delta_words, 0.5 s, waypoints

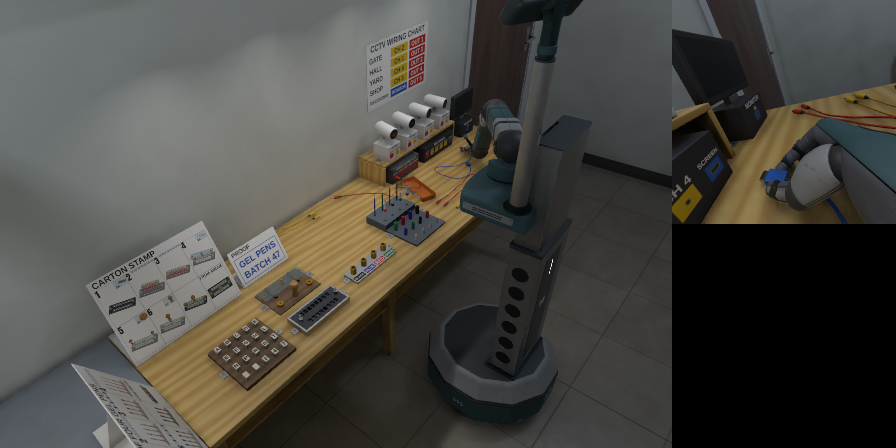R 583 1231 2269, -50 54 68, 81 0 59, 4, tips 15 33 124, 16 61 126, 7 45 63. Base. Camera 1243, -4 59 81, 100 6 0

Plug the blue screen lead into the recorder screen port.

R down 2 near 1 tipaway 0 close 4t502534485i506468484m500500500 B500500500
